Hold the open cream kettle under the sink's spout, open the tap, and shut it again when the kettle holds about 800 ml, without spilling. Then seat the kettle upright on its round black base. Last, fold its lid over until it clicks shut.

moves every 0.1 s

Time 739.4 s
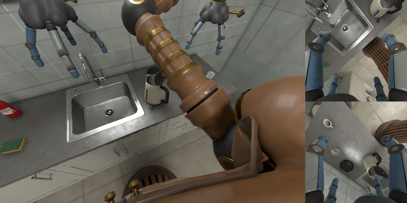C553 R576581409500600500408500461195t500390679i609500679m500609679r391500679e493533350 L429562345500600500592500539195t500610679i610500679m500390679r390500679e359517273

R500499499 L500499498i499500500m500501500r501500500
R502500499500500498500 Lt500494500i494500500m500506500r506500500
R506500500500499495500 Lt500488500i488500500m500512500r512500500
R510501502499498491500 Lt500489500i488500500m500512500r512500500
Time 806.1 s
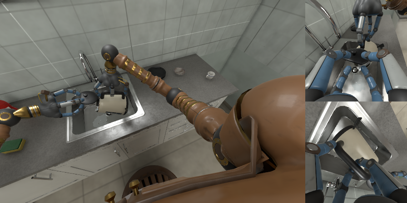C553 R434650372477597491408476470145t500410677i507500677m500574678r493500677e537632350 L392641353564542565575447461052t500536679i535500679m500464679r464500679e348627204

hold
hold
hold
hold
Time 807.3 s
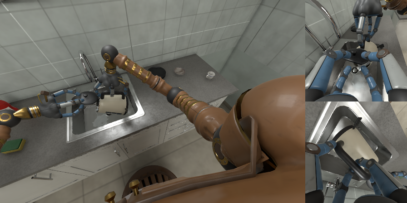C553 R434650372478597491408476470145t500410677i507500677m500574678r493500677e538631351 L392641353564541565574446460052t500536679i535500679m500464679r464500679e349628203

R502493499e502489508 L501501499500500499500
Re501492505
R502493500
hold
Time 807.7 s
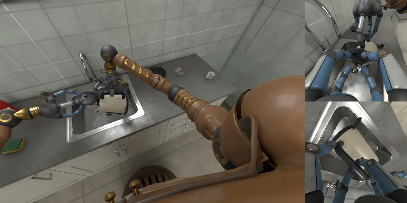C553 R434650372479597491407477470145t500410677i507500677m500574678r493500677e539629353 L391642353565540565574446460052t500536679i535500679m500464679r464500679e349629203

hold
hold
hold
hold
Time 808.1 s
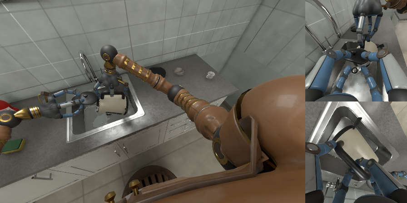C553 R434650372479597491407477470145t500410677i507500677m500574678r493500677e539629353 L391642353565540565574446460052t500536679i535500679m500464679r464500679e349629203

hold
hold
hold
R502493499501500500500e501494505 L501499499
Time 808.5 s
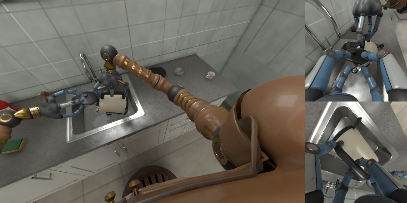C553 R434650372479597491407477470145t500410677i507500677m500574678r493500677e539629353 L391642353565540565574446460052t500536679i535500679m500464679r464500679e349629203

R501493499e502490507 L501500498
R501493499500500499500e502488508 L501500498501500499500
Re501489507 L501500499
R502494499
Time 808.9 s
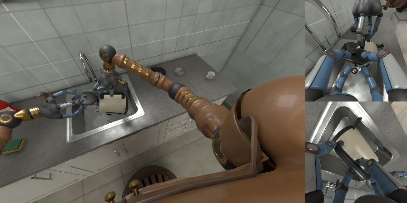C553 R434650372480598492407478470145t500410677i507500677m500574678r493500677e540625355 L391643353565539565573445460052t500536679i535500679m500464679r464500679e350630203

L501499499
hold
hold
hold
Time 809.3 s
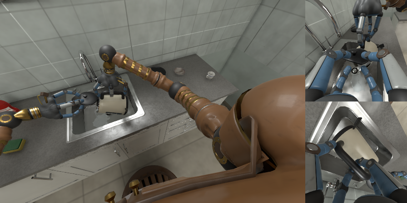C553 R434650372480598491407478470145t500410677i507500677m500574678r493500677e540625355 L391643353565539565573445460052t500536679i535500679m500464679r464500679e350630203

hold
hold
hold
hold
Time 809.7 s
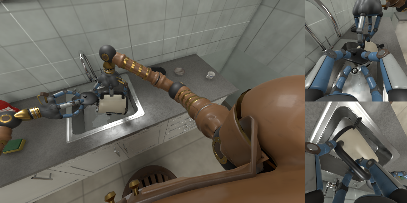C553 R434650372480598491407478470145t500410677i507500677m500574678r493500677e540625355 L391643353565539565573445460052t500536679i535500679m500464679r464500679e350630203

hold
hold
hold
hold
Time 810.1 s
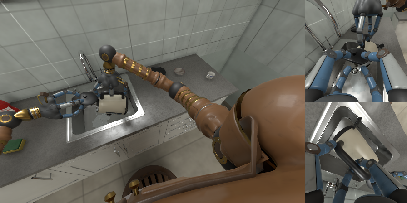C553 R434650372480598491407478470145t500410677i507500677m500574678r493500677e540625355 L391643353565539565573445460052t500536679i535500679m500464679r464500679e350630203

hold
hold
hold
hold
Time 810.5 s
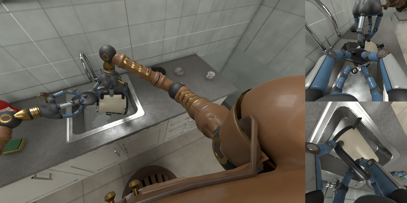C553 R434650372480598491407478470145t500410677i507500677m500574678r493500677e540625355 L391643353565539565573445460052t500536679i535500679m500464679r464500679e350630203

hold
hold
hold
hold
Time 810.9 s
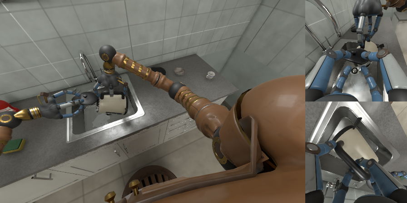C553 R434650372480598491407478470145t500410677i507500677m500574678r493500677e540625355 L391643353565539565573445460052t500536679i535500679m500464679r464500679e350630203

Re501492505 L501499499
R501494499501500499500e502488507 L501500498
Re501487508 L501501498500500499500
R501493500500500499500e501488507
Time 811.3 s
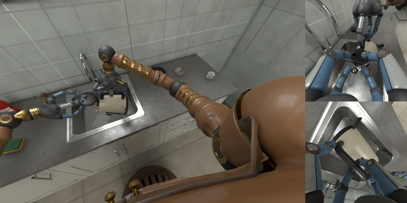C553 R433650372481598492407479470145t500410677i507500677m500574678r493500677e541622357 L391643353565539565573445460052t500536679i535500679m500464679r464500679e351631203

Re500491505
R502493499 L501499499
hold
hold
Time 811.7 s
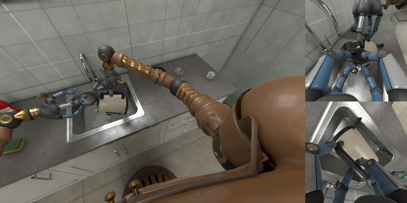C553 R433650372482598492407480470145t500410677i507500677m500574678r493500677e541621358 L390644353565538565573444460052t500536679i535500679m500464679r464500679e351631203

hold
hold
hold
hold
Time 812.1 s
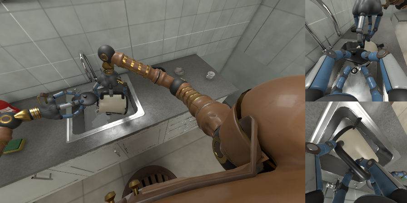C553 R433650372482598492407480470145t500410677i507500677m500574678r493500677e541621358 L390644353565538565573444460052t500536679i535500679m500464679r464500679e351631203

hold
hold
hold
hold
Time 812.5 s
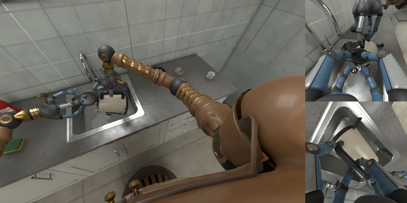C553 R433650372482598492407480470145t500410677i507500677m500574678r493500677e541621358 L390644353565538565573444460052t500536679i535500679m500464679r464500679e351631203

hold
hold
hold
hold
